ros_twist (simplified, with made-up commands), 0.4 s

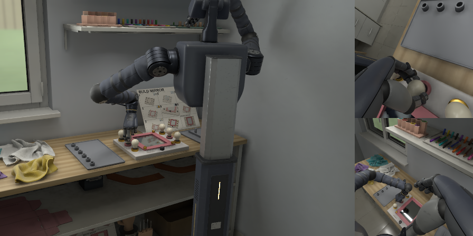R 287 -27 1459, -33 38 -87, 76 65 0, 96, tips 15 -12 123, 21 106 124, 4 106 125, -13 107 122, -28 104 102. L 414 292 836, 23 -8 -97, 92 -30 25, 27, tips 25 -26 124, 24 -68 125, 5 -68 125, -10 -41 58, -21 -40 52. Base. Camera -1413 619 1503, 91 -30 -28, -30 -95 5

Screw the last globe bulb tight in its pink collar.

right_twist: {linear: {x: 0.000, y: 0.000, z: 0.000}, angular: {x: 0.00, y: 0.00, z: 0.00}}
right_gripper: {position: 0.096}
right_thumb: {thumb_x: 0.000, thumb_y: 0.000, thumb_z: 0.000}
right_index: {index_x: 0.000, index_y: 0.000, index_z: 0.000}
right_middle: {middle_x: 0.000, middle_y: 0.000, middle_z: 0.000}
right_ring: {ring_x: 0.000, ring_y: 0.000, ring_z: 0.000}
right_little: {little_x: 0.000, little_y: 0.000, little_z: 0.000}
left_twist: {linear: {x: 0.000, y: 0.002, z: 0.001}, angular: {x: 0.01, y: 0.01, z: 0.00}}
left_gripper: {position: 0.012}
left_thumb: {thumb_x: -0.001, thumb_y: 0.014, thumb_z: 0.005}
left_index: {index_x: 0.002, index_y: -0.011, index_z: 0.004}
left_middle: {middle_x: 0.001, middle_y: -0.006, middle_z: 0.003}
left_ring: {ring_x: 0.000, ring_y: -0.002, ring_z: -0.003}
left_little: {little_x: 0.000, little_y: 0.000, little_z: 0.000}
cmd_vel: {linear: {x: 0.000, y: 0.000}, angular: {z: 0.002}}
